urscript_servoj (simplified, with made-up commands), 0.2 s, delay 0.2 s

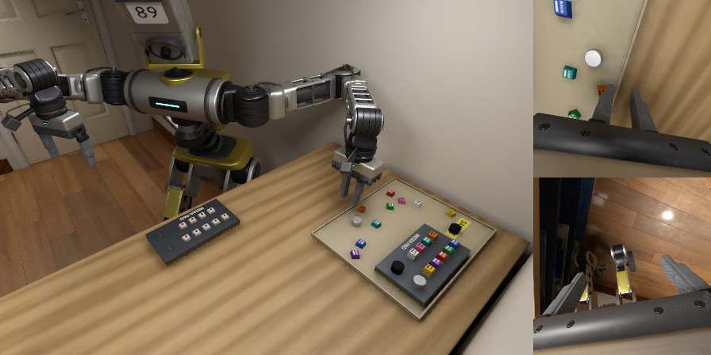R joints 102 52 -75 129 -68 104 -99, 306 -175 138, 0 0 -100, 0 -100 0, 110. L joints 85 137 -81 125 -83 92 -40, 126 517 52, 1 -1 -100, -47 -88 0, 24. Torso joints 272. Base. Camera 775 509 563, -76 -26 -59, -32 95 0
right: servoj([1.7724, 0.9129, -1.3034, 2.2551, -1.1936, 1.8126, -1.7353])
right: rq_move(0)
left: servoj([1.4817, 2.3906, -1.4155, 2.1764, -1.4546, 1.6031, -0.6997])
left: rq_move(198)
set_torso([0.272])
set_base([0.000, 0.000, 0.0000])

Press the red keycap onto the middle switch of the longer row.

left: servoj([1.4930, 2.4887, -1.4542, 1.8629, -1.4911, 1.6185, -1.1024])
set_base([0.000, 0.000, -0.0001])
